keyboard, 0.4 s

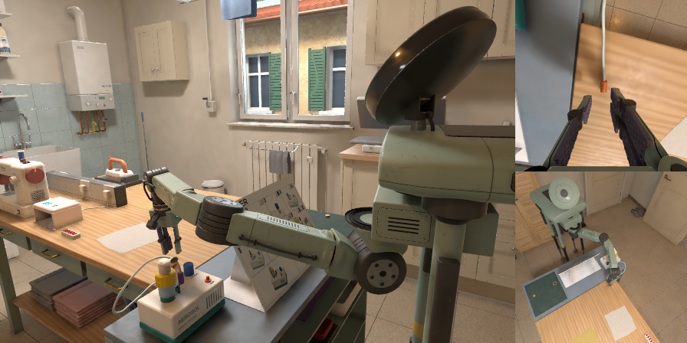R -299 506 1034, 7 99 11, -94 2 35, 31. Base. Camera 1382, -1 24 97, 100 3 0

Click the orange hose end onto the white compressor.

> a4 f4 s6 k1 q1 j1
